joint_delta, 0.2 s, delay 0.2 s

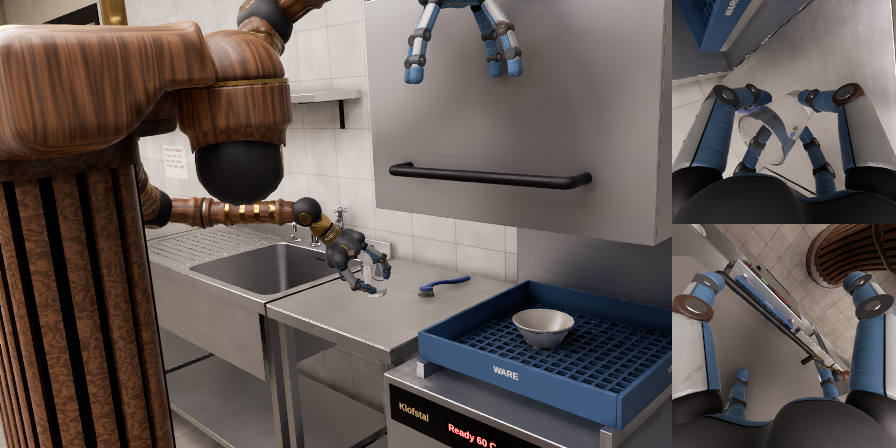R joints -51 117 55 109 51 110 17, 498 -311 685, 0 0 -100, 0 100 0, 195, tips 0 -110 179, 109 0 179, 0 109 179, -109 0 179. L joints 61 65 -100 105 46 -50 73, 785 218 131, 57 -29 -77, -80 -41 -44, 60, tips 0 40 179, 38 1 178, 0 -40 178, -43 -1 179. Torso joints 505. Camera -389 -980 679, 64 74 -22, 74 -67 -7

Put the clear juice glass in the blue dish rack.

R501500500500500500500497t500506500i495500500m500495500r505500500 L496499500497511512483485t500491497i489499496m500512496r515501495
